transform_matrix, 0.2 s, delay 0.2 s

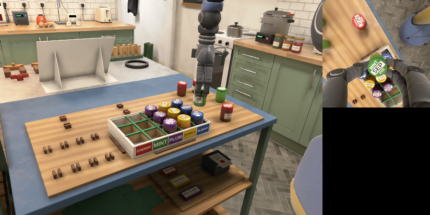R 225 -729 182, 0 0 -100, 10 100 0, 40, tips 0 -31 176, 15 32 178, -15 31 178. Base. Camera 424 172 525, -5 -90 -43, -100 3 5
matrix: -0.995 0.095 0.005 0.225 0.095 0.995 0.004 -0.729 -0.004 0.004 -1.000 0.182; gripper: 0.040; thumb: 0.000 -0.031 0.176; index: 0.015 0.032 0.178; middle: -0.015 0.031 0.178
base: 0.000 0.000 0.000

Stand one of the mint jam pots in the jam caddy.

matrix: -0.988 0.153 0.008 0.327 0.153 0.988 0.001 -0.716 -0.008 0.002 -1.000 0.183; gripper: 0.025; thumb: 0.000 -0.010 0.169; index: 0.015 0.014 0.173; middle: -0.015 0.014 0.173
